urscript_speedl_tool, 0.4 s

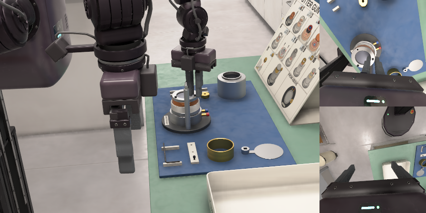R -68 358 616, 0 100 0, 4 0 100, 110. L 57 562 1217, 0 100 0, 88 0 -48, 12. Base. Camera 672, -3 44 90, 100 7 0

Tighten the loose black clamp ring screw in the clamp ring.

speedl(in_tool([0.000, 0.000, 0.000, 0.00, 0.00, 0.00]), a=5) # right
rq_move(0) # right
speedl(in_tool([0.000, 0.000, 0.000, -0.01, 0.00, -2.23]), a=5) # left
rq_move(226) # left
set_base([0.000, 0.000, 0.000])
